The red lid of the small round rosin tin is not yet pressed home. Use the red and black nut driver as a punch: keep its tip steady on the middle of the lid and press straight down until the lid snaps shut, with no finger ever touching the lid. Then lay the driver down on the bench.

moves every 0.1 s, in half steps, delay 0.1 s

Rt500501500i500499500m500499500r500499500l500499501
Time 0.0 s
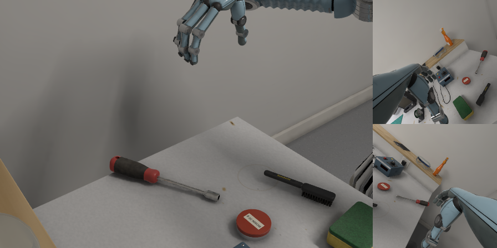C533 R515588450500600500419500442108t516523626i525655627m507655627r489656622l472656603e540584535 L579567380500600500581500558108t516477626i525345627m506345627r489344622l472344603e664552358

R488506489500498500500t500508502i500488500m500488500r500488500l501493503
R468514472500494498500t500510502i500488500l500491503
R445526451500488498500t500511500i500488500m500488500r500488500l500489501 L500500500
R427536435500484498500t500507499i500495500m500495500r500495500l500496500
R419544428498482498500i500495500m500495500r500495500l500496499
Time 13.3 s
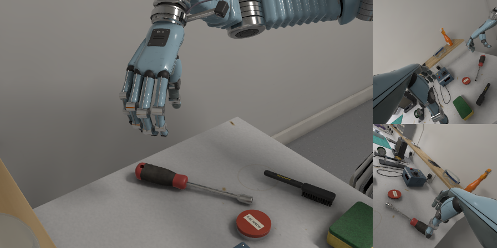C533 R490603414510599502466505406072t516545628i525633628m507633627r488634622l472636606e535590502 L579567380500600500581500558108t516477626i525345627m506345627r489344622l472344603e664552358

hold
R500500500
hold
hold
hold
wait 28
done
